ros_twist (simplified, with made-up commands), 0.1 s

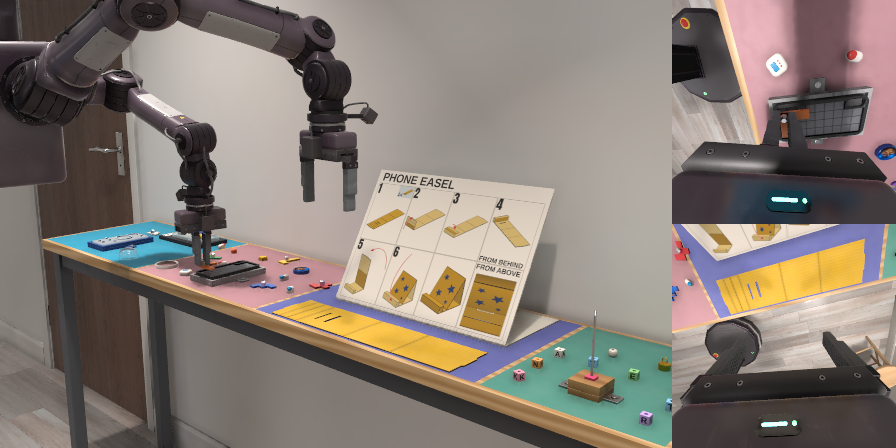R 446 -548 1059, 0 0 -100, 0 -100 0, 110. L 443 -46 849, 0 0 -100, 100 -7 0, 10. Base. Camera -321 -1596 1285, 59 78 -20, 80 -60 -1

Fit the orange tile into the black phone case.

right_twist: {linear: {x: 0.000, y: 0.000, z: 0.000}, angular: {x: 0.00, y: 0.00, z: 0.00}}
right_gripper: {position: 0.110}
left_twist: {linear: {x: -0.002, y: -0.004, z: -0.012}, angular: {x: 0.00, y: 0.00, z: 0.00}}
left_gripper: {position: 0.000}
cmd_vel: {linear: {x: 0.000, y: 0.000}, angular: {z: 0.00}}
